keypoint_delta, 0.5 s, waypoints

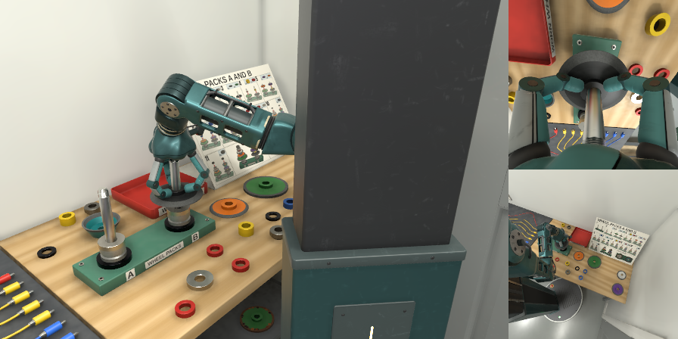R -174 434 840, 0 100 0, 45 0 -89, 34, tips 0 -24 135, 22 13 136, -23 13 136. Base. Camera 541, 0 41 91, 100 1 0

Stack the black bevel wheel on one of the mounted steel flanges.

R500470500497500505503500495t500495500i504502500m496502500 B500500500
